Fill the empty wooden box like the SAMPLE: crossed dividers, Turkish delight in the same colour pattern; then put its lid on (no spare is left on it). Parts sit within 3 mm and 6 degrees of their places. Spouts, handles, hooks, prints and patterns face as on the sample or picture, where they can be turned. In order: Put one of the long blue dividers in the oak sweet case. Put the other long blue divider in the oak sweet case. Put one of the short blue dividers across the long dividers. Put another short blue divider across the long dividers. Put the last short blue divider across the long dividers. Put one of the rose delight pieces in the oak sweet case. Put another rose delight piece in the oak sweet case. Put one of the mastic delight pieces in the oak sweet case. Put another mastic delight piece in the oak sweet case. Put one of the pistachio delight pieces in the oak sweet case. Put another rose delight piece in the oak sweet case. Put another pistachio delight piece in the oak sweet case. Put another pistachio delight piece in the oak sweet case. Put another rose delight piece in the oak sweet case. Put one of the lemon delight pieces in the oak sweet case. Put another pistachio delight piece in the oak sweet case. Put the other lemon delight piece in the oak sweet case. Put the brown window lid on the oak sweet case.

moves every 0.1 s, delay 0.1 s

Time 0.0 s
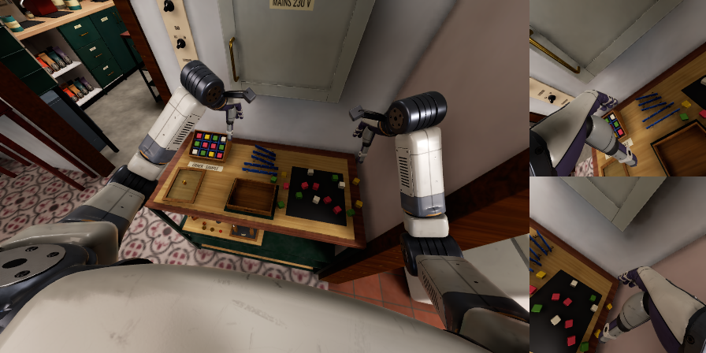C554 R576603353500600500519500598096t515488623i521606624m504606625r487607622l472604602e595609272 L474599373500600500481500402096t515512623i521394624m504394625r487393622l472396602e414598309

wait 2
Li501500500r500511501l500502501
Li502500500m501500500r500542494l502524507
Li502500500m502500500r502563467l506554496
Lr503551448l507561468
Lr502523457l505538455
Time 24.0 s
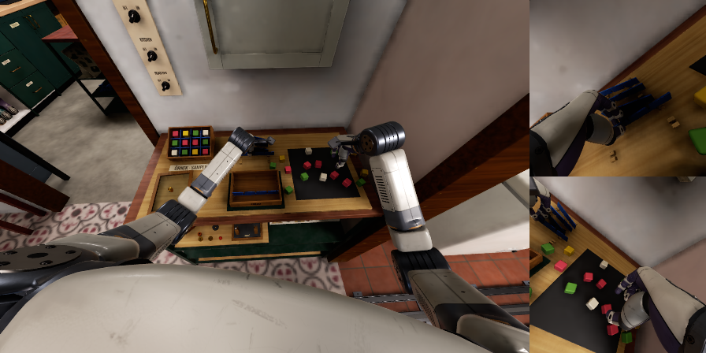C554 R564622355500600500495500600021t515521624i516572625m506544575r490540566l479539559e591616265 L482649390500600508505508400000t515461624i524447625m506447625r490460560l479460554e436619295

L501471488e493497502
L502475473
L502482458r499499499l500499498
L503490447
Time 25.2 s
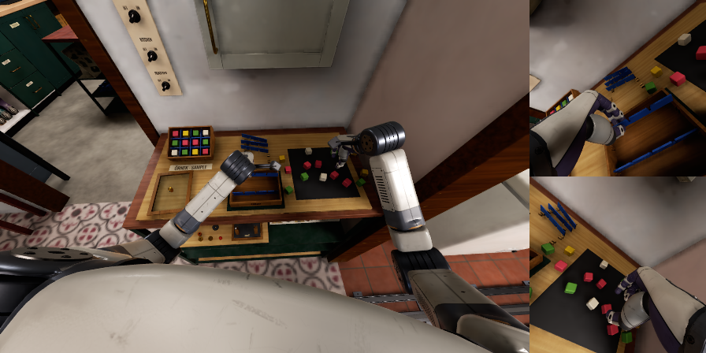C554 R564622355500600500495500600021t515521624i516572625m506544575r490540566l479539559e591616265 L485638350500600508505508400000t515461624i524447626m506447625r490458556l478459551e426628274

hold
hold
hold
hold
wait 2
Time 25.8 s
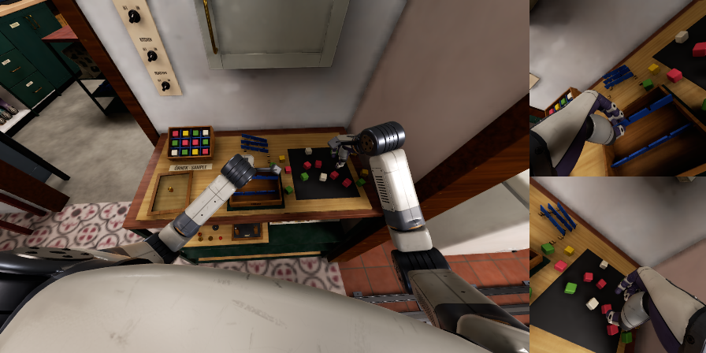C554 R564622355500600500495500600021t515521624i516572625m506544575r490540566l479539559e591616265 L485639349500600508505508400000t515461624i524447626m506447625r490458556l478459551e426628274

L499501500500499500500
L498503500499498499500
L498505500499497499500
L499505501499498499500
L500505501
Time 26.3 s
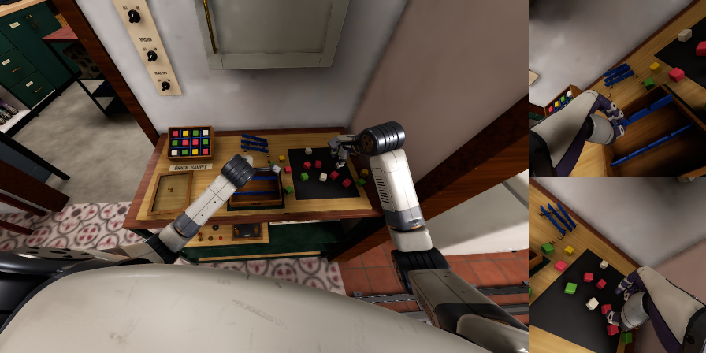C554 R564622355500600500495500600021t515521624i516572625m506544575r490540566l479539559e591616265 L484641349501600507508507401000t515461624i524447626m506447625r490458556l478459551e427628273

L500506500499499500500
L502505500
L504504500500500501500
L504502500
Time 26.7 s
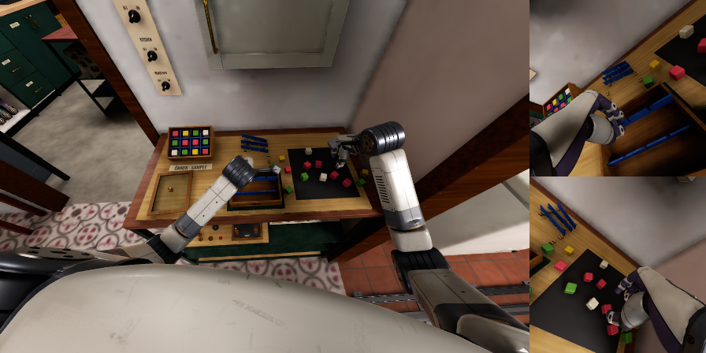C554 R564622355500600500495500600021t515521624i516572625m506544575r490540566l479539559e591616265 L485643349500600506509506401000t515461624i524447626m506447625r490458556l478459551e428629273

L502502500500500500500
L500503500500500498500
L500505500500500497500
L498507501500500497500
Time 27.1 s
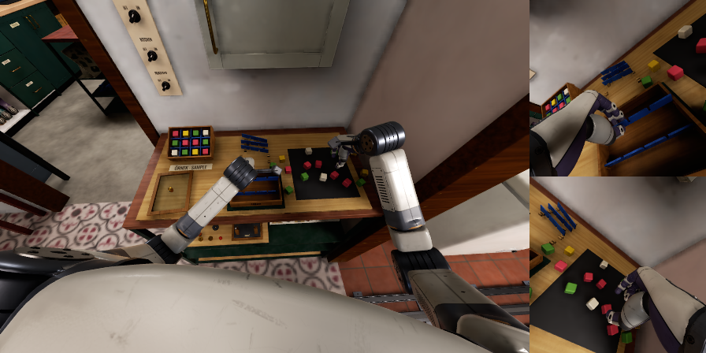C554 R564622355500600500495500600021t515521624i516572625m506544575r490540566l479539559e591616265 L485644349502600506509506401000t515461624i524447626m506447625r490458556l478459551e427629272

L497508502500500496500
L498507502
L499506501
L500504499
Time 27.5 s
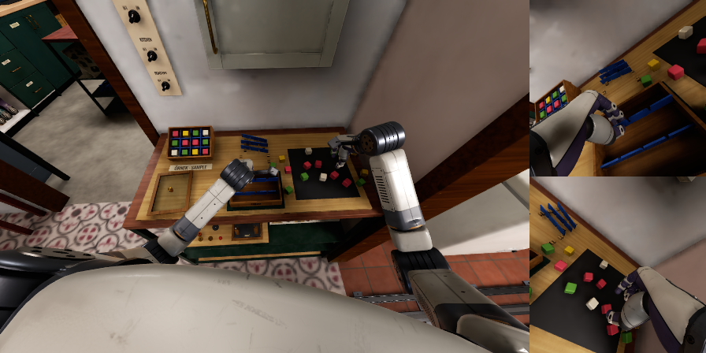C554 R564622355500600500495500600021t515521624i516572625m506544575r490540566l479539559e591616265 L485647350506600506509505401000t515461624i524447626m506447625r490458556l478459551e426629270

L500502497
L500501496
L500501496
Lt500491497i499505498m500503499r500499500
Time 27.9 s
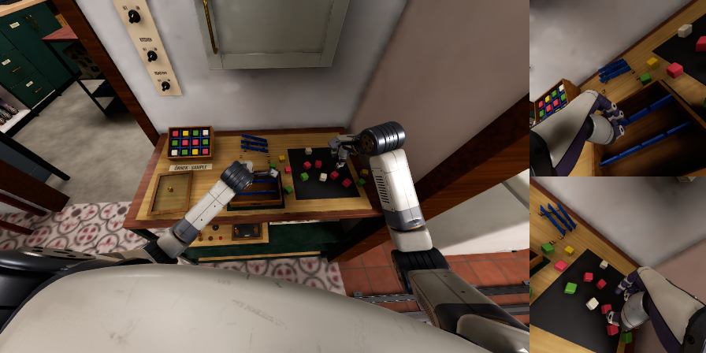C554 R564622355500600500495500600021t515521624i516572625m506544575r490540566l479539559e591616265 L485647348505600506509506401000t515461624i524447626m506447625r490458556l478459551e426629269

hold
L500501500
L500501501
L500502502
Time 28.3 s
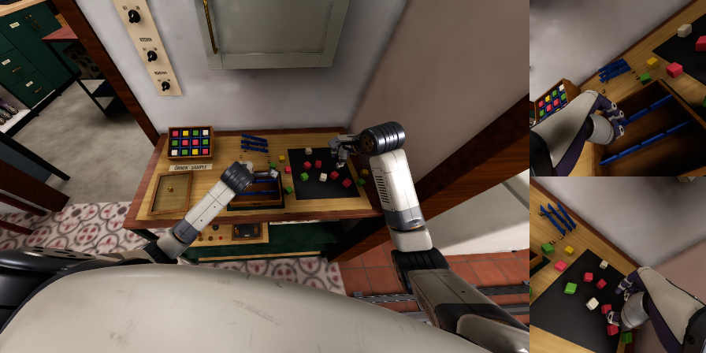C554 R564622355500600500495500600021t515521624i516572625m506544575r490540566l479539559e591616265 L485647348505600506509506401000t515461624i524447626m507446625r490457556l478459551e426629269

L500502502
hold
hold
hold
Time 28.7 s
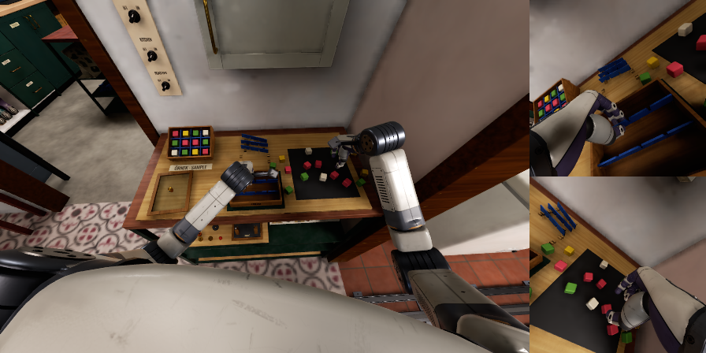C554 R564622355500600500495500600021t515521624i516572625m506544575r490540566l479539559e591616265 L485648349505600506509505401000t515461624i524447625m507446625r490457556l478459551e426629269

L500501501499500500500
L500503501498500500500
L500504501497500501500
L500505500497500501500t501492498
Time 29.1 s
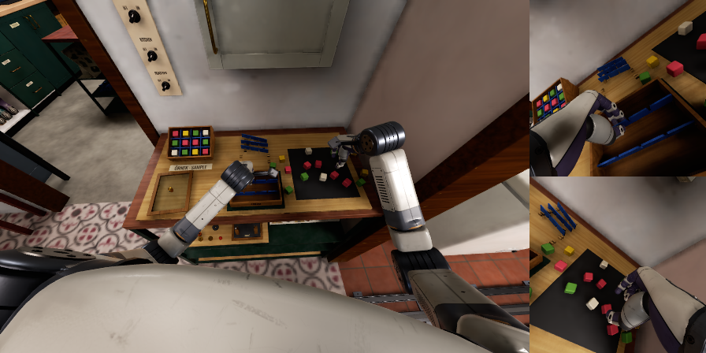C554 R564622355500600500495500600021t515521624i516572625m506544575r490540566l479539559e591616265 L485649349505600504509504401000t515461624i524447625m507446625r490457556l478459551e426629269

L500505500
L500506500
L500505500
L500504500t501494498i499504498m499503499
